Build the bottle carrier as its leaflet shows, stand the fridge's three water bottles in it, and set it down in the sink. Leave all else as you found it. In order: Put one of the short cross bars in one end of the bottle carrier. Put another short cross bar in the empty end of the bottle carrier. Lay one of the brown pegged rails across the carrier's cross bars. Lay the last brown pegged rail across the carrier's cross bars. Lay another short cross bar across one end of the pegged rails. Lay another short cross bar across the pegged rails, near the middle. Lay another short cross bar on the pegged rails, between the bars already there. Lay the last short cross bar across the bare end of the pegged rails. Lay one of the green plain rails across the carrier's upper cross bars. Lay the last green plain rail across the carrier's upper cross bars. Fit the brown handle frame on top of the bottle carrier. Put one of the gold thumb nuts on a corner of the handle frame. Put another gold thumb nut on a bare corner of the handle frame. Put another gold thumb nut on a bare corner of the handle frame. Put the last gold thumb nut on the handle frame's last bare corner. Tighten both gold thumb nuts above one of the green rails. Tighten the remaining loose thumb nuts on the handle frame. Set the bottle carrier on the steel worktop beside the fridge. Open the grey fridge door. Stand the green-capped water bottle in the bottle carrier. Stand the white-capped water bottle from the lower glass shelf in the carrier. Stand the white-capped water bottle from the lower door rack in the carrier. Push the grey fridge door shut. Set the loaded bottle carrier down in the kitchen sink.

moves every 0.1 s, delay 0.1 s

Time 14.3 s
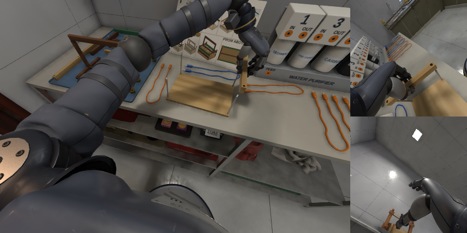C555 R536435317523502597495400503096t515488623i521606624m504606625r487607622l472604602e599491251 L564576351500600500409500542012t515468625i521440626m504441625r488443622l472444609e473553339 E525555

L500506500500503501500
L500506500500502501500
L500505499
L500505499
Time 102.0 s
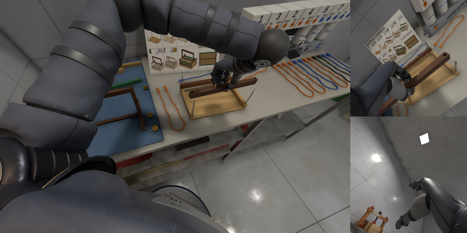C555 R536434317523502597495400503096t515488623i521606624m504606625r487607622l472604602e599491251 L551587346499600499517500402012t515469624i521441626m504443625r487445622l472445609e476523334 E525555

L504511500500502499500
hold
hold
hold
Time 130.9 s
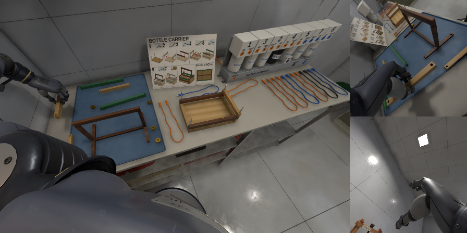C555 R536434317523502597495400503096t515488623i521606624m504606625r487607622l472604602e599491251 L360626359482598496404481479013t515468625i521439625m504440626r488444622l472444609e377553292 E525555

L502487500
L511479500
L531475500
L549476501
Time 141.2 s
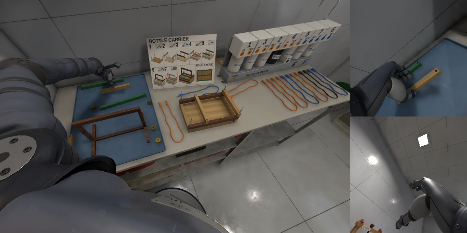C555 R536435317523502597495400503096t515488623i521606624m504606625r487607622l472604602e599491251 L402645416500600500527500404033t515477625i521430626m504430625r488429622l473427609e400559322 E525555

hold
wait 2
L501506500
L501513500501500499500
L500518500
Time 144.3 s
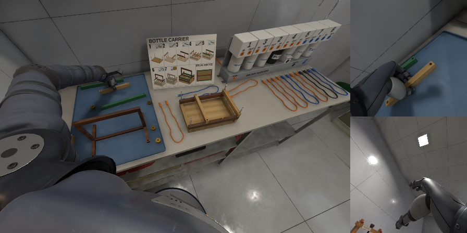C555 R536435317523502597495400503096t515488623i521606624m504606625r487607622l472604602e599491250 L402655416500600500527500404012t516468624i521440625m504441626r488444622l473444609e405565324 E525555

L515458495500505500500e481474489
L529455490500509500500
L545463485500513500500
L555473483500517500500
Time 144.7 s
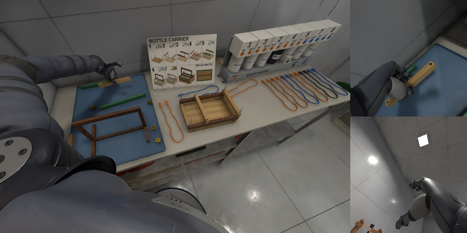C555 R536434317523502597495400503096t515488623i521606624m504606625r487607622l472604602e599491251 L411639414500600501518501402012t516468624i521440625m504441626r488444622l473444609e398556320 E525555

L558478483499518500500
L559479483499518500500
L559480482500518500500e501492502
L559479482500518500500e503492504
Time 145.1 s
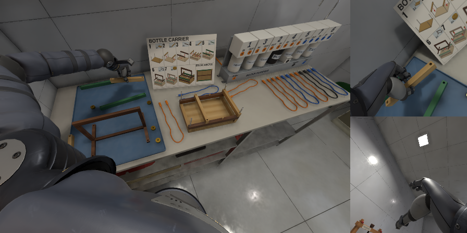C555 R536434317523502597495400503096t515488623i521606624m504606625r487607622l472604602e599491250 L435629406500600500492500400012t516468624i521440625m504441626r488444622l473444609e394552317 E525555

L558479481499518500500e507493506
L559481481499518499500e510492508
L560483482500518499500
L560487482500519500500
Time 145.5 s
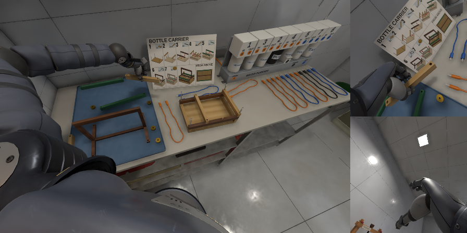C555 R536435317523502597495400503096t515488623i521606624m504606625r487607622l472604602e599491251 L460621399500600500466500406012t516468624i521440625m504441626r488444622l473444609e397549320 E525555

L560490481500519500500
L561493481500519500500
L561498481500519500500e530495520
L562502481500519500500
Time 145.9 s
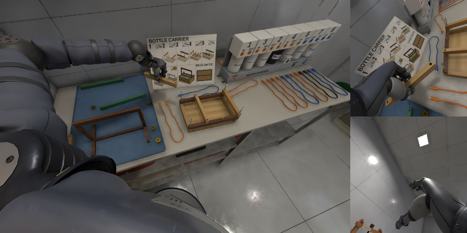C555 R536434317523502597495400503096t515488623i521606624m504606625r487607622l472604602e599491251 L486617391500600501441500419012t516468624i521440625m504441626r488444622l473444609e406548327 E525555

L561506482500518500500
L561509482499518499500
L560511481499518499500e541506517
L560512481500519500500e545505515
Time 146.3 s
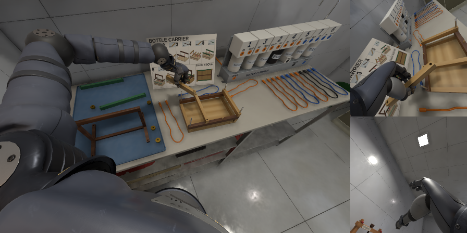C555 R536434317523502597495400503096t515488623i521606624m504606625r487607622l472604602e599491251 L512620383500600500421500438012t516468624i521440625m504441626r488444622l473444609e421548335 E525555

L560513481501519500500e547508513
L560513482500518500500e547513509
L559512482500518499500t499494499r500502499e551516507
L558513482500518499500e549517502
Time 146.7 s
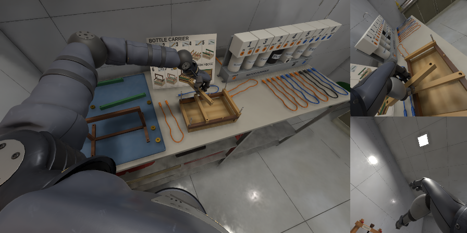C555 R536434317523502597495400503096t515488623i521606624m504606625r487607622l472604602e599491251 L538625375500600500408500462012t516468624i521440625m504441626r488444622l473444609e441551341 E525555

L555515483501517500500
L543517486501513500500
L524518492500507499500
L508514498500503499500
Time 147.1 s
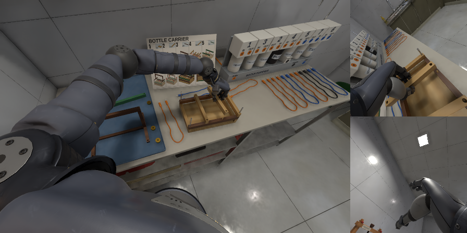C555 R536435317523502597495400503096t515488623i521606624m504606625r487607622l472604602e598491251 L558633369500600500401500483013t515468625i521440625m504442626r487444622l473444609e462560341 E525555

L500507501
hold
hold
hold
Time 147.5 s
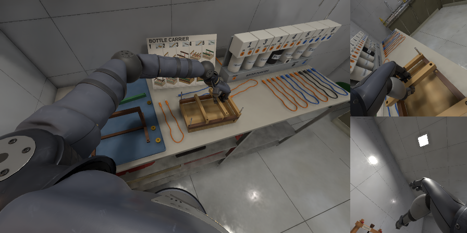C555 R536434317523502597495400503096t515488623i521606624m504606625r487607622l472604602e599491251 L560635369500600500401500484013t515468625i521440625m504442626r487444622l473444609e465564340 E525555

hold
hold
hold
L498502499500501500500
L498505499499503500500
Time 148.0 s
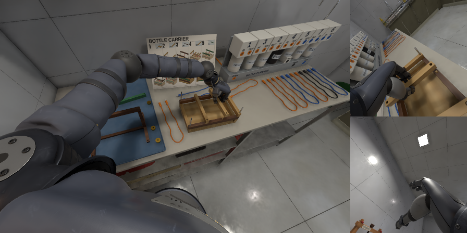C555 R536434317523502597495400503096t515488623i521606624m504606625r487607622l472604602e599491251 L559635369500600500401500484013t515468625i521440625m504442626r487444622l473444609e464564340 E525555

L498507499499504500500
L498506500499504500500
L499506500
L500505500
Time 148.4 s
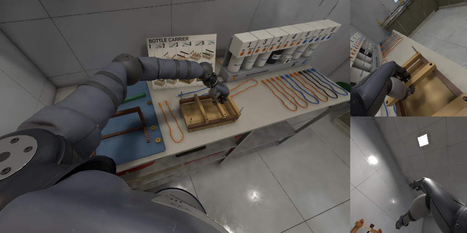C555 R536434317523502597495400503096t515488623i521606624m504606625r487607622l472604602e599491251 L558638369500600499401500489013t515468625i521440625m504442626r487444622l473444609e464567340 E525555

L500505500
L500505500
hold
L500501500
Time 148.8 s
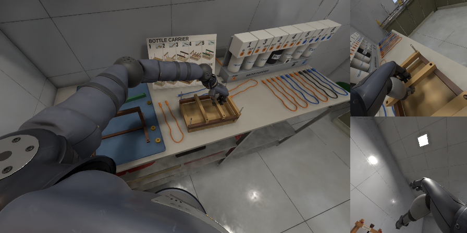C555 R536434317523502597495400503096t515488623i521606624m504606625r487607622l472604602e599491251 L558640369500600499401500490013t515468625i521440625m504442626r487444622l473444609e465568339 E525555

hold
hold
L500501500
L500503500
L500504500
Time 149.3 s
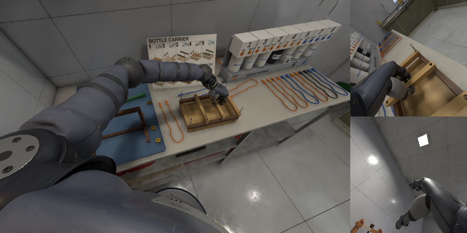C555 R536434317523502597495400503096t515488623i521606624m504606625r487607622l472604602e599491251 L558641369500600499401500490013t515468625i521440625m504442626r487444622l473444609e465569339 E525555

L500503500
L500502500
hold
hold
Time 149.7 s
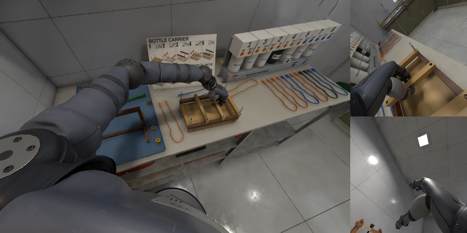C555 R536434317523502597495400503096t515488623i521606624m504606625r487607622l472604602e599491251 L559642369500600499401500490012t515468625i521440625m504442626r487444622l473444609e465570339 E525555

Lt499497499i500502499r500501500
Lt501500500i500501500m500501500r500501500
Lt500502500i500498500m500498500r500498500l500498500
Lt500503500i500497500m500497500r500497500l500497500
Lt500504500i500496500m500495500r500495500l500495500
Lt500507500i500492500m500491500r500488500l501492500
Lm500491500r500488500l500488500
Lt499503500l500489500
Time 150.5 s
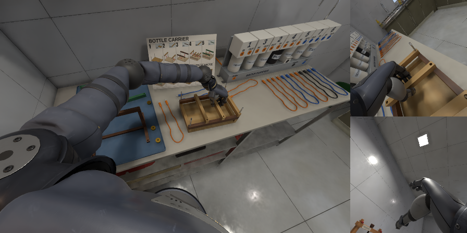C555 R536434317523502597495400503096t515488623i521606624m504606625r487607622l472604602e599491251 L558642369500600499401500490024t516474625i521434625m504436626r487438622l473438609e465570339 E525555

Ll499493500
hold
hold
hold
hold
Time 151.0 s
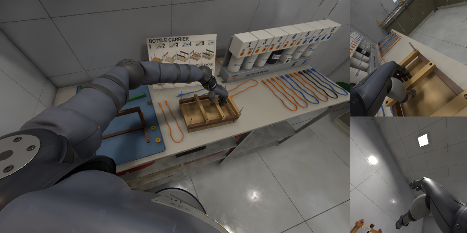C555 R536434317523502597495400503096t515488623i521606624m504606625r487607622l472604602e599491251 L558642369500600499401500490032t515477625i521430625m504430626r487429622l472427609e465570339 E525555

hold
L499495499
L498487499
L489479497e485482506
L474472494
L458471490
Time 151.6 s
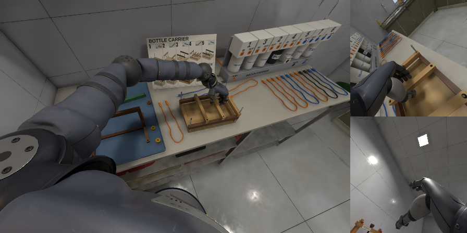C555 R536434317523502597495400503096t515488623i521606624m504606625r487607622l472604602e599491251 L557637368500600499401500490032t515477625i521430625m504430626r487429622l472427609e462566340 E525555

L448476487
L443487485
L441498485e444492491
L443509485e447495487
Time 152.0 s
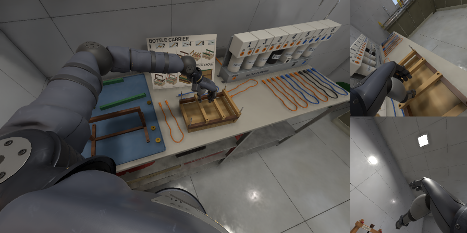C555 R536434317522502597495400503096t515488623i521606624m504606625r487607622l472604602e599491251 L537628363501600499401501490032t515477625i521430625m504430626r487429622l472427609e440558341 E525555

L446516486
L456517488
L469513492
L483508495
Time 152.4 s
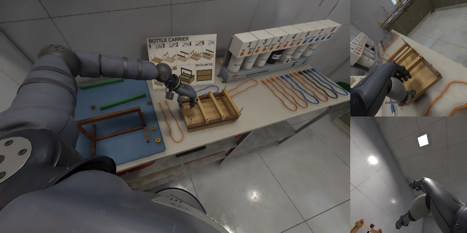C555 R536434317522502597495400503096t515488623i521606624m504606625r487607622l472604602e599491251 L515633357501600499401501490032t515477625i521430625m504430626r487429622l472427609e419558334 E525555

hold
hold
L500500500
hold
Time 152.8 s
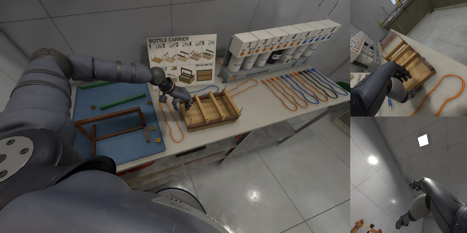C555 R536434317523502597495400503096t515488623i521606624m504606625r487607622l472604602e599491251 L510635356501600499401500490032t515477625i521430625m504430626r487429622l472427609e416558333 E525555

B497500501
B486500504
B472500508
B458500512
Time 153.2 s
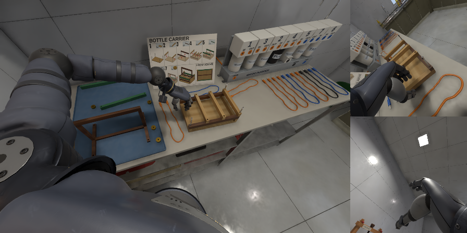C556 R536435317523502597496400504096t515488623i521606624m504606625r487607622l472604602e598491249 L510635355500600498401500490032t515477625i521430625m504430626r487429622l472427609e415558331 E525555

L498496495 B448499516
B441499518
B438499517
B440499516
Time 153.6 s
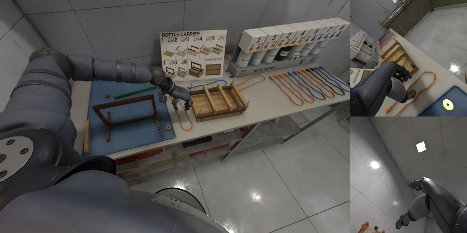C555 R536434317522502597495400503096t515488623i521606624m504606625r487607622l472604602e599491251 L510635356500600499401500490032t515477625i521430625m504430626r487429622l472427609e416558333 E525555

B447499515
B458499512
B471500507
B485500503
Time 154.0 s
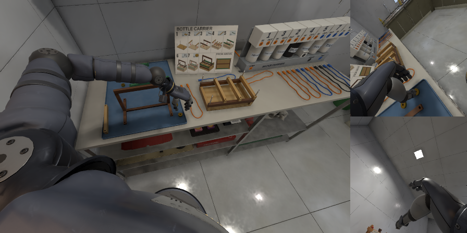C555 R536434317523502597495400503096t515488623i521606624m504606625r487607622l472604602e599491252 L510634357501600499401501490032t515477625i521430625m504430626r487429622l472427609e416558334 E525555

hold
hold
hold
hold
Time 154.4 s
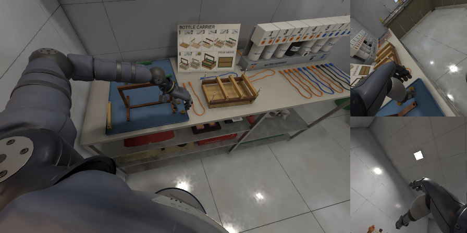C555 R536435317523502597495400503096t515488623i521606624m504606625r487607622l472604602e599491250 L510635356500600499401500490032t515477625i521430625m504430626r487429622l472427609e415558332 E525555

hold
hold
hold
hold
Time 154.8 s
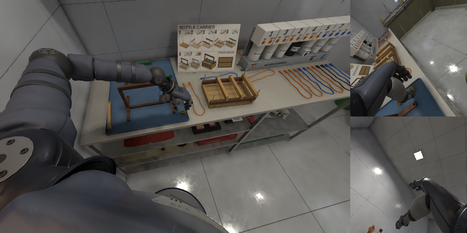C555 R536434317523502597495400503096t515488623i521606624m504606625r487607622l472604602e599491251 L510635356501600499401500490032t515477625i521430625m504430626r487429622l472427609e416558333 E525555

hold
hold
L500492499
L500485500
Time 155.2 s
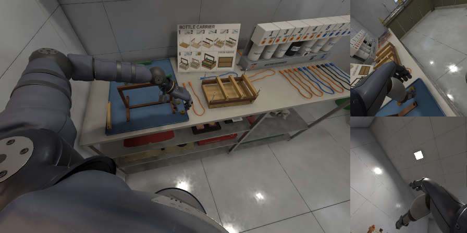C555 R536434317523502597495400503096t515488623i521606624m504606625r487607622l472604602e599491251 L510635356500600499401500490032t515477625i521430625m504430626r487429622l472427609e416558332 E525555

L500482500
L500484500
L500489500
hold
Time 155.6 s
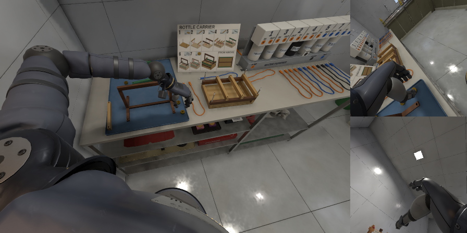C555 R536434317523502597495400503096t515488623i521606624m504606625r487607622l472604602e599491251 L510628356501600499401500490032t515477625i521430625m504430626r487429622l472427609e414556332 E525555

hold
hold
B500500496
B500500484
B500500466
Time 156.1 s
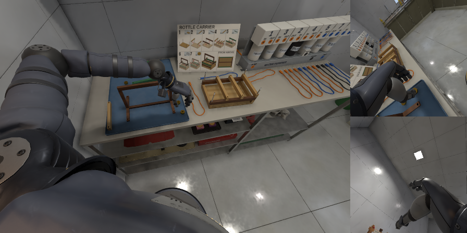C555 R536434317523502597495400503096t515488623i521606624m504606625r487607622l472604602e599491251 L510627356500600499401500490032t515477625i521430625m504430626r487429622l472427609e414556332 E525555

L502500499 B500500449
R504500498 B500500438
R504500498 L503500499 B500500433
B500500433
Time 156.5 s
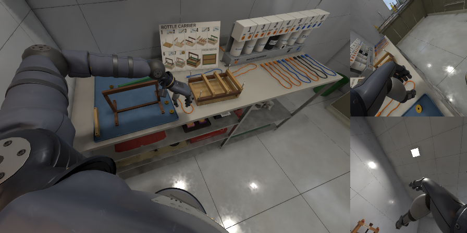C555 R536434317523502597495400503096t515488623i521606624m504606625r487607622l472604602e599491250 L510627356501600499401501490032t515477625i521430625m504430626r487429622l472427609e414556332 E525555

B500500438
B500500449
B500500464
B500500481
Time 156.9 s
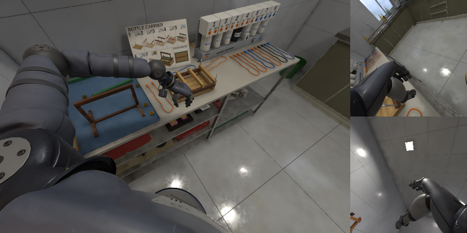C555 R536434317522502597495400503096t515488623i521606624m504606625r487607622l472604602e599491251 L510627356500600499401500490032t515477625i521430625m504430626r487429622l472427609e414556332 E525555

R498500501 L498499501 B503500494
L497499501 B512500501
L498500501 B525500501
B538500500
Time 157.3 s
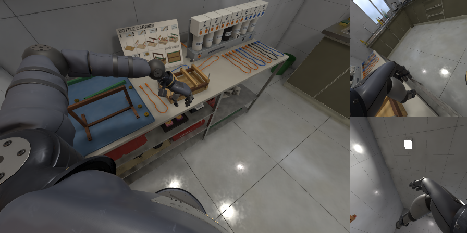C555 R536434317522502597495400503096t515488623i521606624m504606625r487607622l472604602e599491252 L510627357500600499401500490032t515477625i521430625m504430626r487429622l472427609e415556333 E525555

B548500500
B556500500
B562500500
B565500499
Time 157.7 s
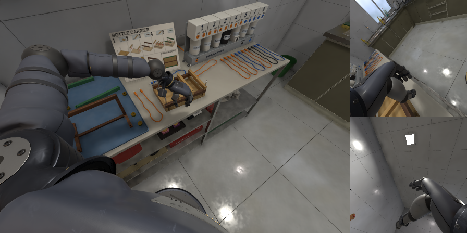C555 R536435317523502597495400503096t515488623i521606624m504606625r487607622l472604602e599491251 L510627356500600499401500490032t515477625i521430625m504430626r487429622l472427609e414556332 E525555

L500500500 B566500499
B564500499
B560500499
B553500500
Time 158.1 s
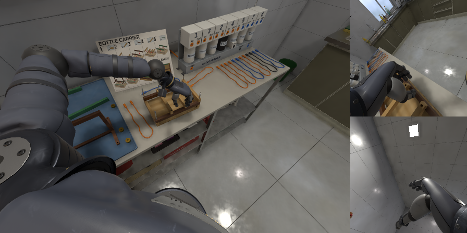C555 R536435317523502597495400503096t515488623i521606624m504606625r487607622l472604602e599491250 L510627356500600499401500490032t515477625i521430625m504430626r487429622l472427609e414556332 E525555

B544500500
B533500500
B521500500
hold
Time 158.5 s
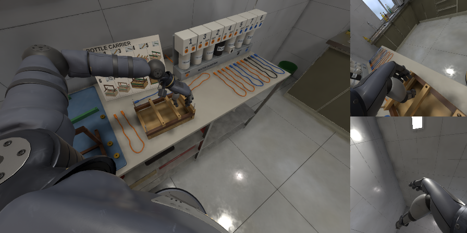C556 R536435317522502597495400503096t515488623i521606624m504606625r487607622l472604602e599491250 L510628356500600498401500490032t515477625i521430625m504430626r487429622l472427609e414556331 E525555

B501500509
B499500524
R497499498 L498499499 B500500543
B500500556
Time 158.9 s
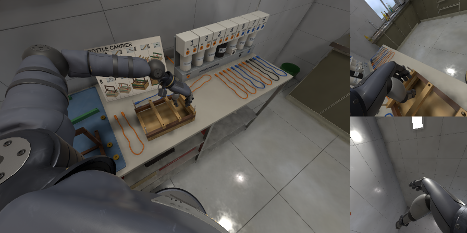C555 R536434317522502597496400503096t515488623i521606624m504606625r487607622l472604602e599491251 L510627356500600499401500490032t515477625i521430625m504430626r487429622l472427609e414556333 E525555

R497501505 L498501502 B500500565
L498500500 B500500569
B500500568
B500500561
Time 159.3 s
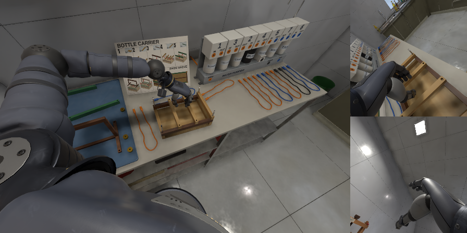C555 R536435317522502597495400503096t515488623i521606624m504606625r487607622l472604602e599491250 L510628356500600498401500490032t515477625i521430625m504430626r487429622l472427609e414556331 E525555

B500500549
B500500534
L502501501 B500500517
R503500499 L502500500
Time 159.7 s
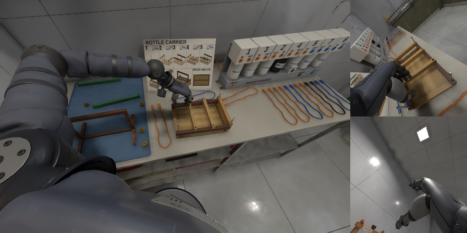C555 R536434317523502597495400503096t515488623i521606624m504606625r487607622l472604602e599491251 L510627356501600499401501490032t515477625i521430625m504430626r487429622l472427609e414556332 E525555

L503499499
hold
L500500500
hold
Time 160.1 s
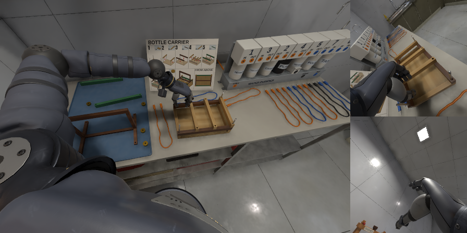C555 R536434317523502597495400503096t515488623i521606624m504606625r487607622l472604602e599491251 L510627356500600499401500490032t515477625i521430625m504430626r487429622l472427609e414556332 E525555

hold
hold
hold
L493499494
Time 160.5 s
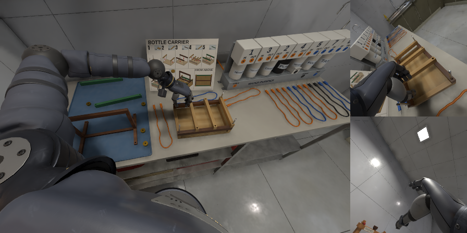C555 R536434317523502597495400503096t515488623i521606624m504606625r487607622l472604602e599491251 L510627356500600499401500490032t515477625i521430625m504430626r487429622l472427609e414556332 E525555

L483498487
L469496478500499501500
L458494469
L452493463
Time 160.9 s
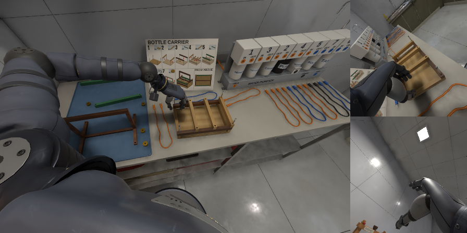C555 R536435317522502597495400503096t515488623i521606624m504606625r487607622l472604602e599491250 L501626349500600499401499489032t515477625i521430625m504430626r487429622l472427609e407555327 E525555

L450494461499500501500
L448495463499499502500
L446497465499499503500
L445500469
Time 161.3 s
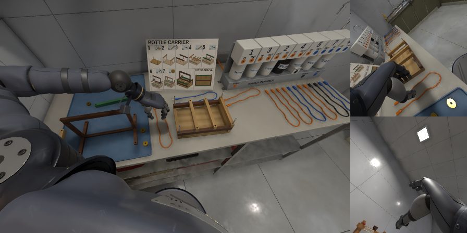C555 R536434317522502597495400503096t515488623i521606624m504606625r487607622l472604602e599491251 L479624334498600499401498488032t515477625i521430625m504430626r487429622l472427609e387553309 E525555

L443503472499499502500
Re500500500 L441506475499499503500e475496433
L441509478499499503500
L441510482499499503500
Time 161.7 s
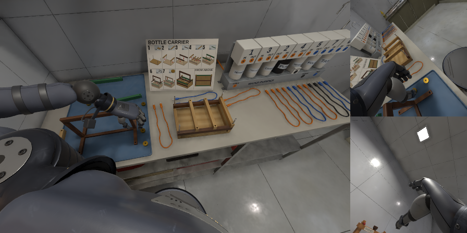C555 R536434317522502597495400503096t515488623i521606624m504606625r487607622l472604602e599491251 L455625322495600498401495486032t515477625i521430625m504430626r487429622l472427609e374551282 E525555

L439512484499498503500
L440513485500498503500e499496450
L440513485500499504500e501498453
L440512485500499504500e504499461
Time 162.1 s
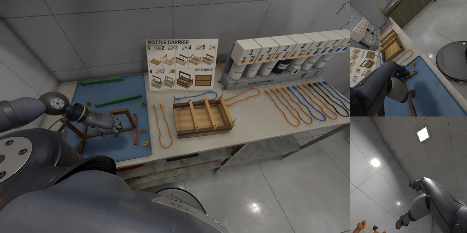C555 R536435317522502597495400503096t515488623i521606624m504606625r487607622l472604602e599491251 L429631315491600498402491484032t515477625i521430625m504430626r487429622l472427609e371549257 E525555

L439512484499499503500e505499467
L440512485499498503500e505501473
L440512485499498503500
L440512484500499503500
